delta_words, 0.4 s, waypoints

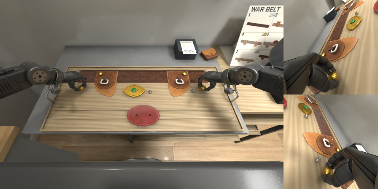R 306 505 358, 0 100 0, -64 0 77, 19, tips 13 23 104, 20 54 106, 5 55 105, -8 35 48, -18 35 43. L -302 505 357, 0 100 -1, -64 -1 -77, 19, tips 13 -23 104, 20 -54 106, 4 -56 105, -8 -35 47, -19 -35 42. Base. Head 0 58. Camera 551, 0 85 53, 100 0 0

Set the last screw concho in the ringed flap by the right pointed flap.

R left 97 up 12 away 77 cw 3 close 15t502519494i498490497m500492497r500500500l500500500 L right 98 up 11 away 77 tipaway 0 close 14t502482494i498509497m501509497r500500500l500500500 B500500500
